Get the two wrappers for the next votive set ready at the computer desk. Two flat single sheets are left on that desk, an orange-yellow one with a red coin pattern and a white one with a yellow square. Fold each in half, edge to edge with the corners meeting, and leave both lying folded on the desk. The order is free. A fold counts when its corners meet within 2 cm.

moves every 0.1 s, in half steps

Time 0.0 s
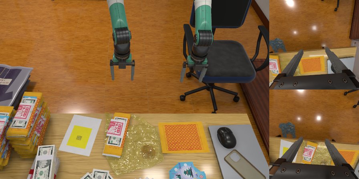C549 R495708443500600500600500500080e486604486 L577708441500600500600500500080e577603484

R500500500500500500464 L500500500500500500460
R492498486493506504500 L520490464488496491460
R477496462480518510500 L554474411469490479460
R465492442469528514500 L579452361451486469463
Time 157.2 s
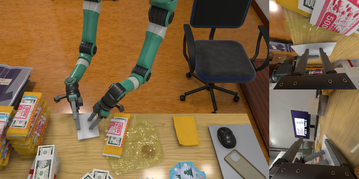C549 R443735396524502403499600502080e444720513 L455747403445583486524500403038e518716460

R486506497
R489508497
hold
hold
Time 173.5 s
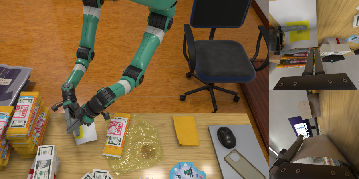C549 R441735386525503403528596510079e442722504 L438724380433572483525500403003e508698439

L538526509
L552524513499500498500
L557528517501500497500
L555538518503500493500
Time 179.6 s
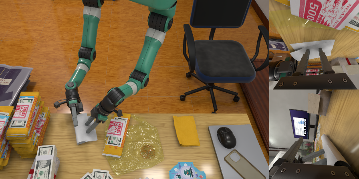C549 R445735388525503403498600503079e444724506 L453746397443581487522500402032e516718453

L515500491500512500500
L514504492500510500500
L510510494
L505514497
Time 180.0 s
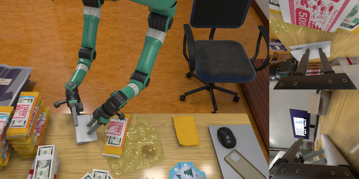C549 R445735388525503403498600502079e444724506 L455746395442581491516500401032e517717451

L502512499
L501508502
hold
hold
R502500503
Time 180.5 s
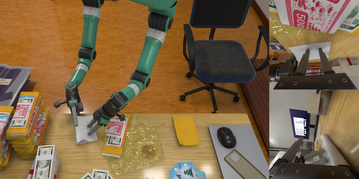C549 R445735388525503403498600502079e444724506 L455747395441581491515500401032e517717451

R502496508501500497500
R500496523
R495496543
R489498567
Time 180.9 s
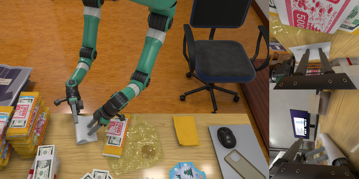C549 R445734392525503403499600503080e444726509 L455747395441581491515500401032e517717451

R484498585
R478500600
R477500605
R476500608
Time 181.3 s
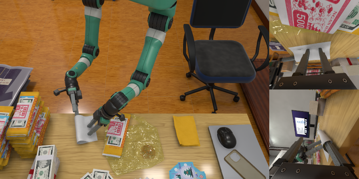C549 R440734409525503403499600503080e446733524 L455747395441581491515500401032e517717451

R479492601
R491462571
R508432528
R524436469
